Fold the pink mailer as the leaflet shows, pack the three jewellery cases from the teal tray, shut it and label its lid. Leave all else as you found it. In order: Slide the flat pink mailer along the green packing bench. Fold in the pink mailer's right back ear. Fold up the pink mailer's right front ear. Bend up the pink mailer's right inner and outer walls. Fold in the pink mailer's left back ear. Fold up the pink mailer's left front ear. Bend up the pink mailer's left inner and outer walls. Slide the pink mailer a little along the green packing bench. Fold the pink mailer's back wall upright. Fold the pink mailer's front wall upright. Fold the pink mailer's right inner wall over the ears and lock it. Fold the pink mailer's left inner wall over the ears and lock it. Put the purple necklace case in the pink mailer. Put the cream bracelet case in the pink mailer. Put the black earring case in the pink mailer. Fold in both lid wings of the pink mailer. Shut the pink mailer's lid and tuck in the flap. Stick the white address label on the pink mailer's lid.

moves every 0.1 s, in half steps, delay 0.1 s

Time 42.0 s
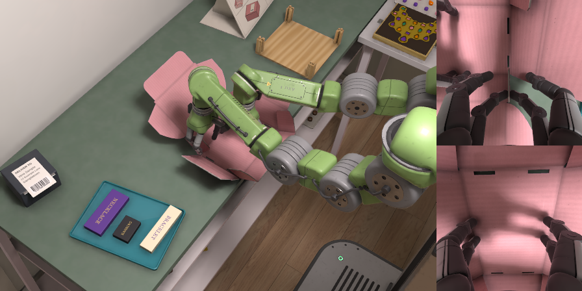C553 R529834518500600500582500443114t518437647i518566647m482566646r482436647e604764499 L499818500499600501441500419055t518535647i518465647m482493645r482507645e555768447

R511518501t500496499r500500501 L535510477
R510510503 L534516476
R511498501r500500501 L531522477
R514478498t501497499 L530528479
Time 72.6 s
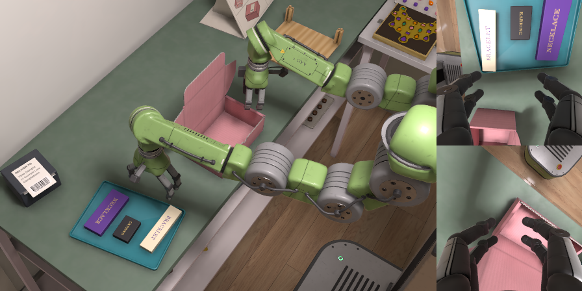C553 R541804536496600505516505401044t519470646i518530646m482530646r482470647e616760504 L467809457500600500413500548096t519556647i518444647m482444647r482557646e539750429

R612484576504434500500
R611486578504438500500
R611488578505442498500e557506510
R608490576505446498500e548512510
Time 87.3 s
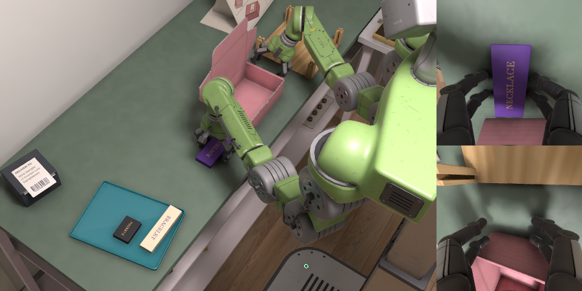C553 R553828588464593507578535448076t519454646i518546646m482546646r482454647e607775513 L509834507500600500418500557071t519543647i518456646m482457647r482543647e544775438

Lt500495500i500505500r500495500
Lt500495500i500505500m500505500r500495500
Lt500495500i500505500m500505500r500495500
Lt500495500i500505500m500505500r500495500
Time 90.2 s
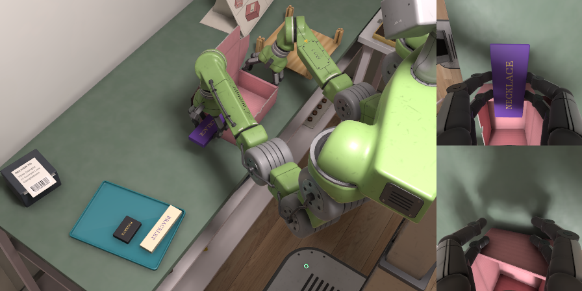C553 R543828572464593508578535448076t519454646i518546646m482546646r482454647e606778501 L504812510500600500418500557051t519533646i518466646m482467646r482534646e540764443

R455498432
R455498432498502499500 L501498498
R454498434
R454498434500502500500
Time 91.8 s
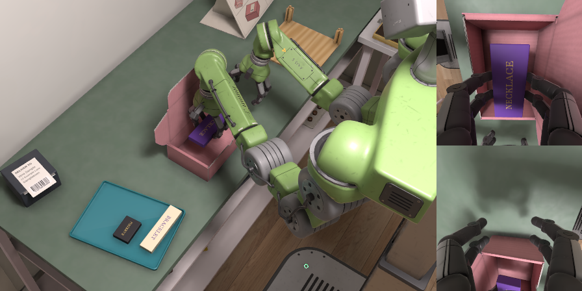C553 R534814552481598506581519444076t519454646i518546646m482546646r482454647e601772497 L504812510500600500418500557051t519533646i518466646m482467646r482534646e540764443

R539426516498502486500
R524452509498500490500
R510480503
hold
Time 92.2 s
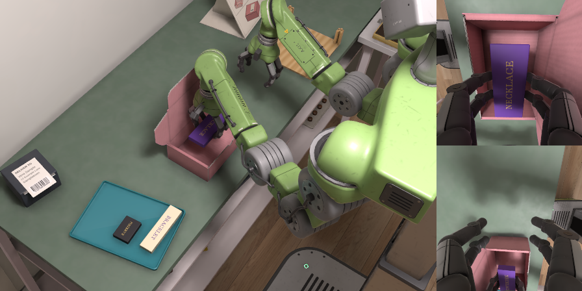C553 R542800556491599506582511443076t519454646i518546646m482546646r482454647e599762500 L504812510500600500418500557051t519533646i518466646m482467646r482534646e540764443

R501498498
L501502498e499494502
L503526499500498500500
L505552498
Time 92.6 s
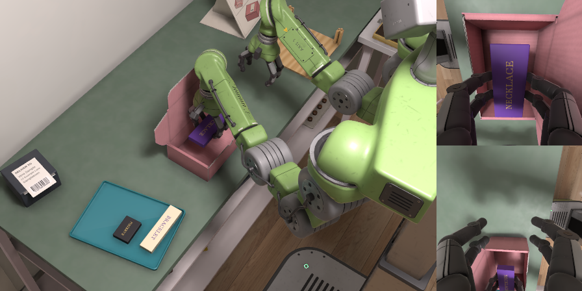C553 R542800556492599506582510443076t519454646i518546646m482546646r482454647e599762500 L504812511500600500418500557051t519533646i518466646m482467646r482534646e540763443

L504568497500498500500
L501570498
L501558498
L501542498
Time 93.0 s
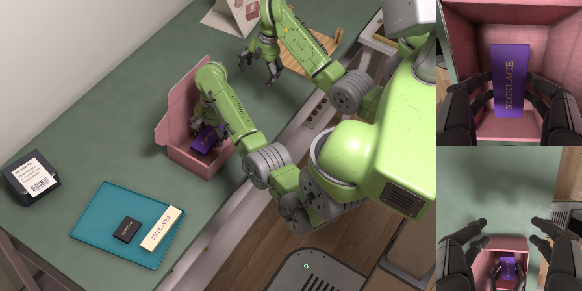C553 R542800556492599506582510443076t519454646i518546646m482546646r482454647e599762500 L504828511500600499417501556051t519533646i518466646m482467646r482534646e541770443

L502528496
L502518496
L499508497
hold
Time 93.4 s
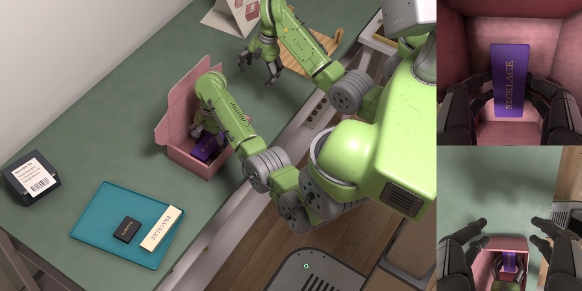C553 R542800556492599506582510443076t519454646i518546646m482546646r482454647e599762500 L505833511500600500417500556051t519533646i518466646m482467646r482534646e541771442

hold
hold
Rt500506500i500494500m500494500r500506500 Lt500491499i500513498m500513498r500487498
R501496498t500512500i500489500m500488500r500511500 L502498496t500501500i500501500m500501500r500500501
Rt500512500i500488500m500488500r500512500 Li500499500m500499500r500501500
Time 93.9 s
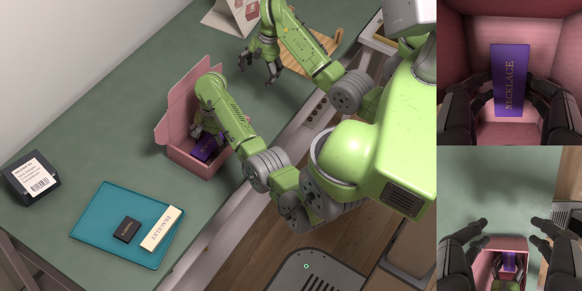C553 R542800556492599506582510443066t519460646i518541646m482541646r482459647e599762500 L504833511500600500417500556053t519534647i518466647m482466647r482534647e541771442

R501498498t500512500i500488500m500488500r500512500 L501494498t500501500i500499500m500499500r500501500
Rt500511500i500488500m500488500r500512500 L501468498t500501500i500499500m500499500r500501500
Rt500504500i500495500m500496500r500505500 L500434496t500502500i500498500m500498500r500502500
R502498496t500508498i500487497m500488497r500513497 L503410484t500507500i500493500m500493500r500506500
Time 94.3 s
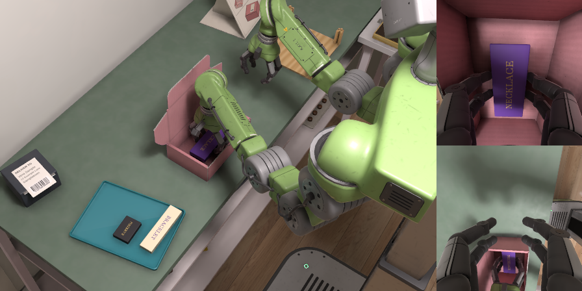C553 R542800556492599506582510443039t519473646i518528647m482528646r482472647e599762500 L504827511500600500417500556057t519537647i518463647m482463647r482537647e541770442

Rt500502500i500498500m500499500r500502500 L503402466t500506500
Rt500503501i500496501m500496501r500504501 L489418435t500504500i500496500m500496500
Rt500509498i500487497m500488497r500513497 L472444407
Rt500501500i500499500m500499500r500501500 L458466389
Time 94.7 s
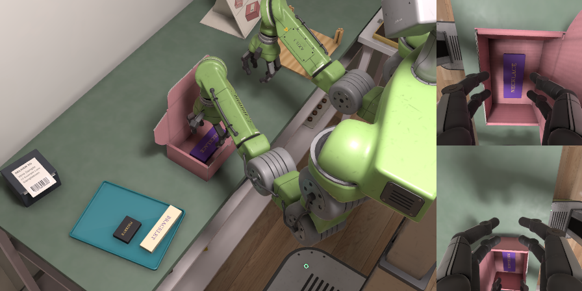C553 R542800556491599505582510443027t519478646i518521646m482522646r482479646e599762500 L502810498500600501417499556068t519542647i518458647m482458647r482542647e542766434

Rm500501501 L451478385
Ri500506502 L448488386
Rr500497501 L446490385
L446494385
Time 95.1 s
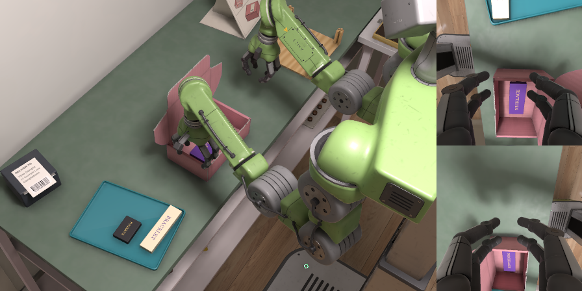C553 R542800556492599506582510443029t519477646i518522646m482522647r482478646e599762500 L493807478500600501417499556068t519542647i518458647m482458647r482542647e542765423

L445496387
L443498388497498501500
Re499502502 L441502387497496501500e493488463
L443510388497496501500
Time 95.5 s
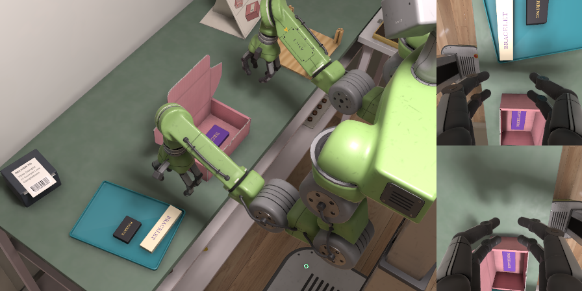C553 R542800556492599506582510443030t519477646i518523647m482523647r482477647e599762500 L479806451500600501417500555068t519542647i518458647m482458647r482542647e542764411

L448522395500496500500
R501500498 L464556423500494500500
L481580451
L495560478
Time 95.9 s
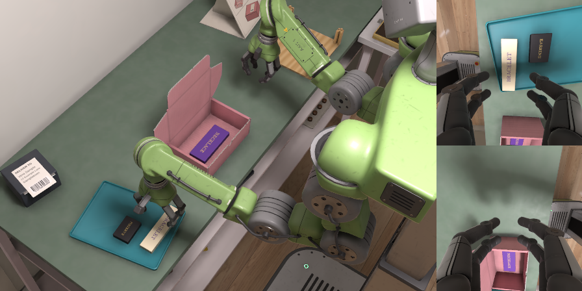C553 R542800556492599506582510443030t519477646i518523647m482523647r482477647e599762500 L471817435501600501415500552068t519542647i518458647m482458647r482542647e541768406

L501522494499498502500
hold
hold
hold
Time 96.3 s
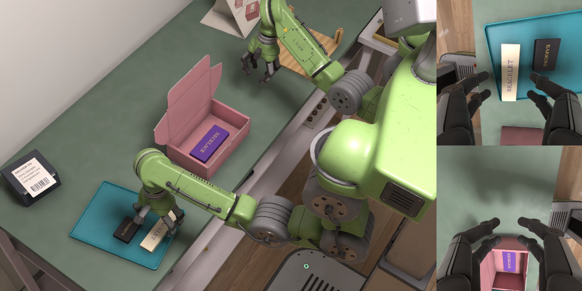C553 R542800556492599506582510443030t519477646i518523647m482523647r482477647e599762500 L471820434500600501414500552068t519542647i518458647m482458647r482542647e542770406

hold
hold
R503500499
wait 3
L499512497t500494500i500506500m500505500r500495500
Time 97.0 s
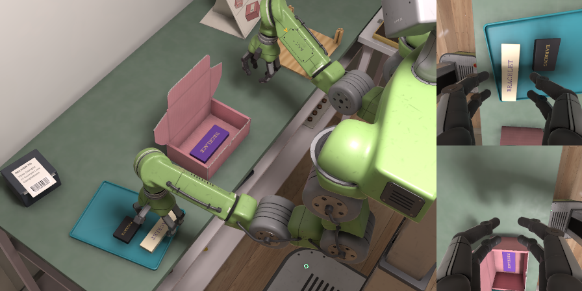C553 R542800556492599506582510443030t519477646i518523647m482523647r482477647e599762500 L471820434500600500414500552068t519542647i518458647m482458647r482542647e542770406

L497526496t500489500i500511500m500511500r500489500
L497530496t500497500i500505500m500505500r500495500
L498528495499502502500t500491499i500513498m500514498r500486498
L500526496t500496500i500503500m500503500r500497500
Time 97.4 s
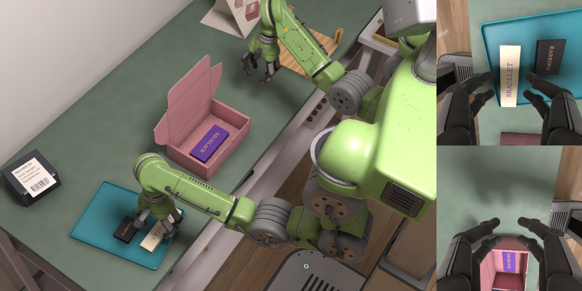C553 R542800556492599506582510443030t519477646i518523647m482523647r482477647e599762500 L470826433500600500415500552052t519535647i518466646m482467647r482533647e541773406

L501526498t500496499i500505499m500505499r500495499
L499522497500500500500t500490498i500514497m500514497r500486497
L501520498t500500501i500500501m500499500r500501500
L500514500t500502501
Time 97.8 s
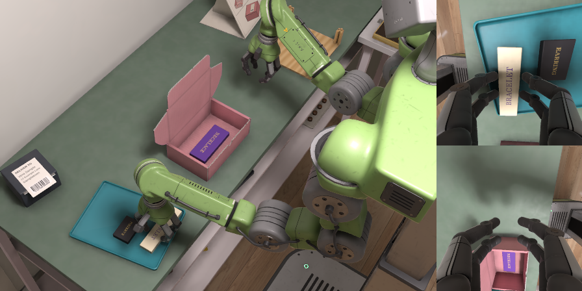C553 R542800556492599506582510443030t519477646i518523647m482523647r482477647e599762500 L470830433500600500415500553034t519526645i518476645m482476645r482524645e541774406

L499512502i500492502m500492502r500508502
L496510503r500505501
L497506501i500498500m500499501r500501501
hold
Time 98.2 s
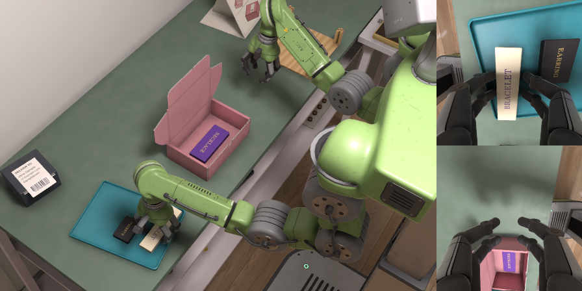C553 R542800556492599506582510443030t519477646i518523647m482523647r482477647e599762500 L469833434500600500415500553046t519530647i518469647m482469647r482531647e541775406

R503498499 Li500501500m500501500r500499500
hold
hold
Lt500497500i500503500m500503500r500497500
L500498500t500495500i500505500m500505500r500495500
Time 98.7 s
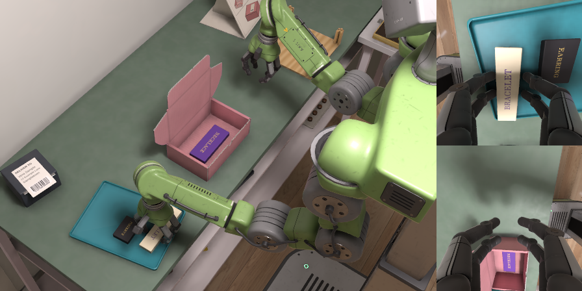C553 R542800556492599506582510443030t519477646i518523647m482523647r482477647e599762500 L469833434500600500415500553044t519530647i518470647m482470647r482530647e541775406

Lt500495500i500505500m500505500r500495500
L501500498t500495500i500505500m500505500r500495500
Lt500499500i500501500m500501500r500498500
L503498499t500493498i500510497m500510497r500491497
L503482499t500487496i500520494m500520494r500481494
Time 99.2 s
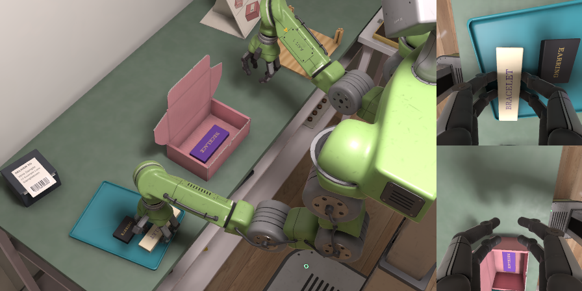C553 R542800556492599506582510443030t519477646i518523647m482523647r482477647e599762500 L469833434500600500415500553037t519526647i518473647m482473647r482526647e541775406

L500460500t500482493i500527490m500527490r500474490
L500434500i500525491m500525491
L501424498
L501446498r500476491
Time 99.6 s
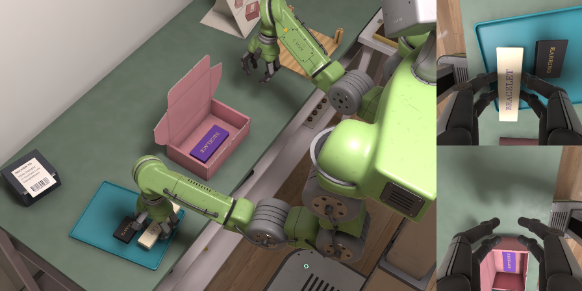C553 R542800556492599506582510443030t519477646i518523647m482523647r482477647e599762500 L469823434500600500415500553033t519524646i518475646m482475646r482524646e540771406

L503480499
hold
hold
hold
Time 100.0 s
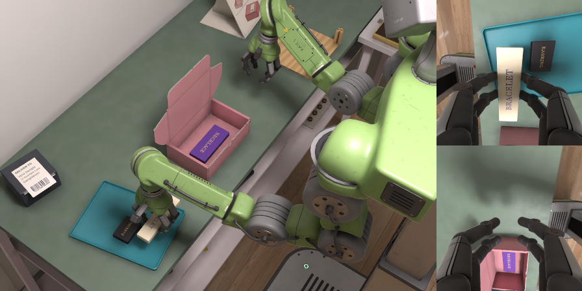C553 R542800556492599506582510443030t519477646i518523647m482523647r482477647e599762500 L469818434500600500415500553033t519524646i518475646m482475646r482524646e540770406

hold
L503498499
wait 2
L509454513500502500500
L520416532500506500500
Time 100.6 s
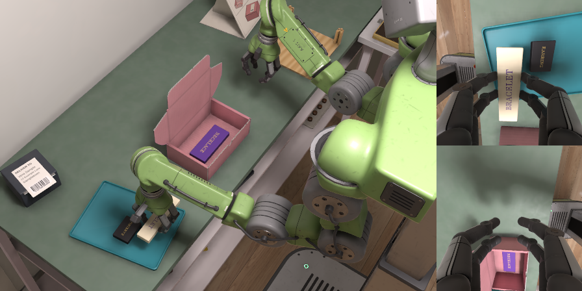C553 R542800556492599506582510443030t519477646i518523647m482523647r482477647e599762500 L469818434500600500415500553033t519524646i518475646m482475646r482524646e540768407

L539430563500506500500
L554468590500506500500
L560494606
L558502610
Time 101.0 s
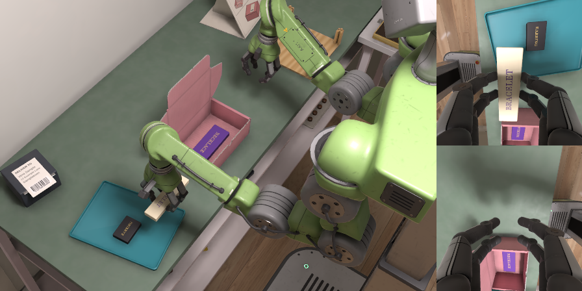C553 R542800556492599506582510443030t519477646i518523647m482523647r482477647e599762500 L478806449499600500417500556033t519524646i518475646m482475646r482524646e542764412

L556506609
L556508609
L555510611
L551510611
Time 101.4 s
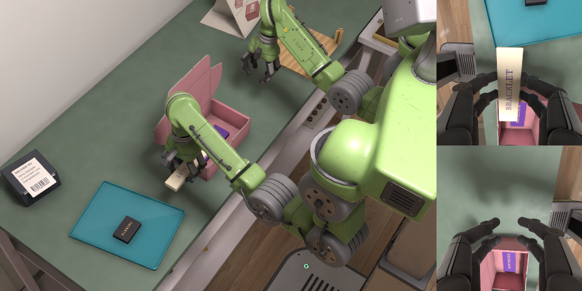C553 R542800556492599506582510443030t519477646i518523647m482523647r482477647e599762500 L489808473500600499417500556033t519524646i518475646m482475646r482524646e542766422

L548512612
L546514613
L543516614
L537516609
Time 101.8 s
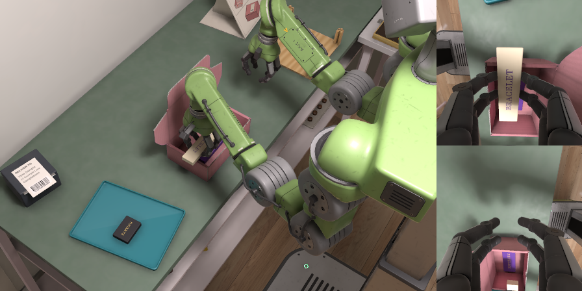C553 R542800556492599506582510443030t519477646i518523647m482523647r482477647e599762500 L500811497500600499417501556033t519524646i518475646m482475646r482524646e540766437

L523510567
L509502522
hold
hold
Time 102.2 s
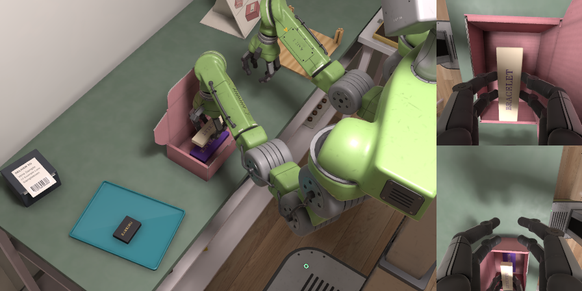C553 R542800556492599506582510443030t519477646i518523647m482523647r482477647e599762500 L504813509500600499417500556033t519524646i518475646m482475646r482524646e540765443

L499498497
hold
L498514499
L495542497
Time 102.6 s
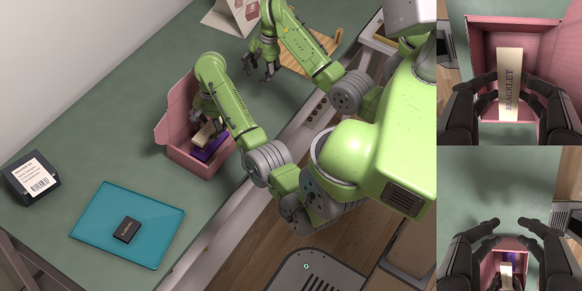C553 R542800556492599506582510443030t519477646i518523647m482523647r482477647e599762500 L503814509500600500417500556033t519524646i518475646m482475646r482524646e540765443

L495558496
L497558496
L499546497502502501500
L502534496
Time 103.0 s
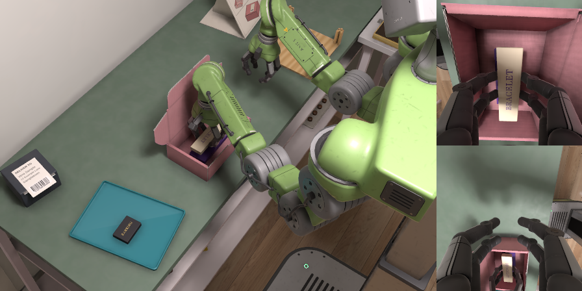C553 R542800556492599506582510443030t519477646i518523647m482523647r482477647e599762500 L503825509500600499417500556033t519524646i518475646m482475646r482524646e540770442

L502520496
L501508498
hold
hold
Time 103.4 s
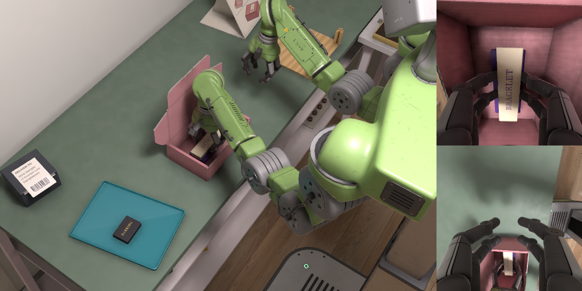C553 R542800556492599506582510443030t519477646i518523647m482523647r482477647e599762500 L503829509500600500418500557033t519524646i518475646m482475646r482524646e540771442

Lt500488496i500519494m500519494r500482494
L499498497t500496499i500507499m500507499r500494499
Lt500501500i500499500m500499500r500501500
L501494498t500501500i500499500m500499500r500501500
L502468496t500501500i500498500m500498500r500501500
L502436492t500502500i500498500m500498500r500501500
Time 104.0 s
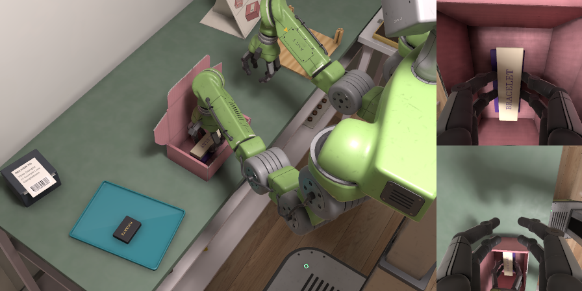C553 R542800556492599506582510443030t519477646i518523647m482523647r482477647e599762500 L502828509500600500418500557038t519527646i518473647m482473647r482527646e540771442

L499416466t500505500i500495500m500495500r500505500
L494414435t500511500i500489500m500489500r500511500
L478434407t500515500i500485500m500485500r500516500
L462458391t500514500i500486500m500486500r500515500
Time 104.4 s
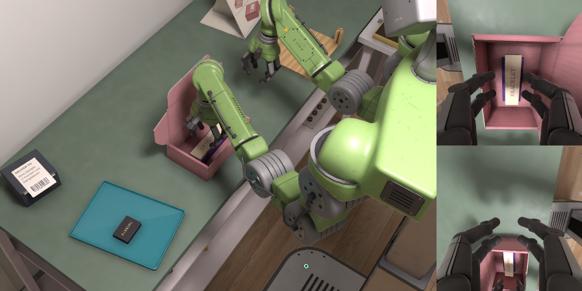C553 R542800556492599505582510443030t519477646i518523647m482523647r482477647e599762500 L500810498499600501418499557058t519537647i518463647m482463647r482536647e541767434

L448476382
L443486382
L438492384
L435494387498498499500
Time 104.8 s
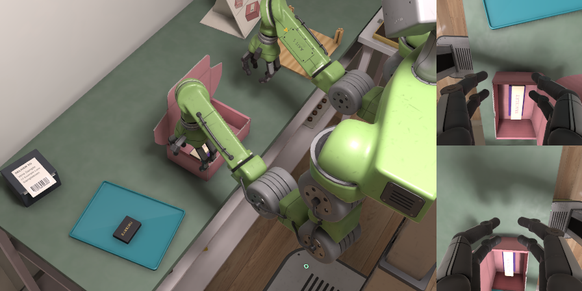C553 R542800556492599506582510443030t519477646i518523647m482523647r482477647e599762500 L489807473500600501418499557075t519546646i518454647m482455647r482546647e541766420

L431496389498496499500
L428498392498496499500
L420502395497496501500
L413504403497494501500
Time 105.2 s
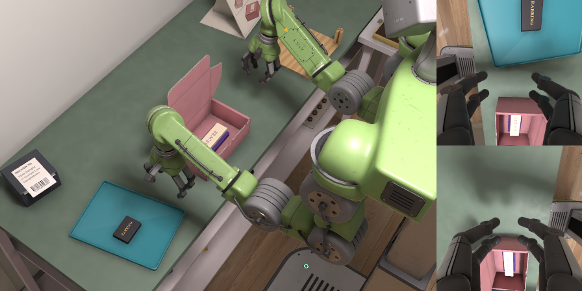C553 R542800556492599506582510443030t519477646i518523647m482523647r482477647e599762500 L473806451500600501416500555075t519546646i518454647m482454647r482546647e537765413

L406514415497492501500
L401526428499492502500
L409554450499492502500e440502496
L427574472499492502500e449506500
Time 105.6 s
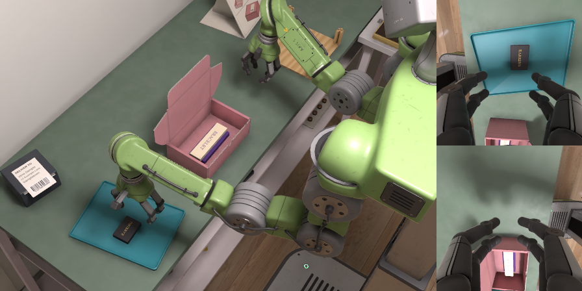C553 R542800556492599506582510443030t519477646i518523647m482523647r482477647e599762500 L453813436501600500413501550075t519546646i518454647m482454647r482546647e524764411

L460554487
L488518497
hold
hold
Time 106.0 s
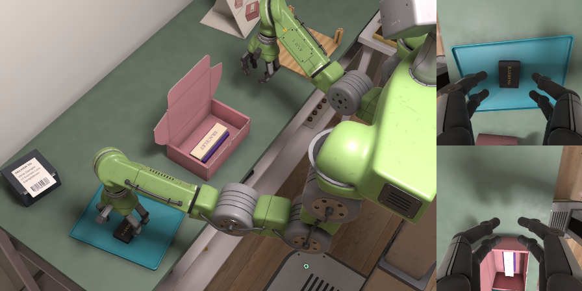C553 R542800556492599506582510444030t519477646i518523647m482523647r482477647e599763500 L447820434501600500412501548075t519546646i518454647m482454647r482546647e521765411

hold
hold
L499500502
L499500502
